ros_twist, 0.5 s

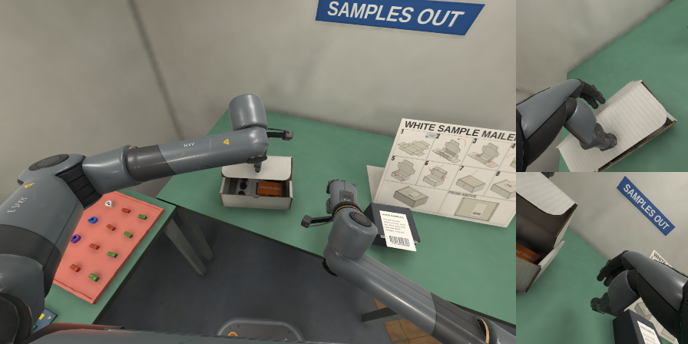R 476 -199 115, 36 -10 -93, 90 -22 37, 35, tips 17 21 123, 26 72 124, 6 72 125, -13 40 67. L 565 21 188, -14 1 -99, -99 7 14, 65, tips 16 -6 123, 27 -87 125, 6 -87 124, -13 -40 67. Base. Head 3 50. Camera 128 4 647, 64 3 -77, 5 -100 0

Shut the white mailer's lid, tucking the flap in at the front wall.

right_twist: {linear: {x: 0.000, y: 0.001, z: 0.000}, angular: {x: 0.00, y: 0.00, z: 0.00}}
right_gripper: {position: 0.035}
right_thumb: {thumb_x: 0.000, thumb_y: 0.000, thumb_z: 0.000}
right_index: {index_x: 0.000, index_y: 0.000, index_z: 0.000}
right_middle: {middle_x: 0.000, middle_y: 0.000, middle_z: 0.000}
right_ring: {ring_x: 0.000, ring_y: 0.000, ring_z: 0.000}
left_twist: {linear: {x: -0.015, y: 0.009, z: -0.022}, angular: {x: 0.00, y: -0.09, z: 0.05}}
left_gripper: {position: 0.064}
left_thumb: {thumb_x: 0.001, thumb_y: -0.002, thumb_z: 0.002}
left_index: {index_x: 0.000, index_y: 0.000, index_z: 0.000}
left_middle: {middle_x: 0.000, middle_y: 0.000, middle_z: 0.000}
left_ring: {ring_x: 0.000, ring_y: 0.000, ring_z: 0.000}
cmd_vel: {linear: {x: 0.000, y: 0.000}, angular: {z: 0.000}}
head: {pan: 0.00, tilt: 0.00}
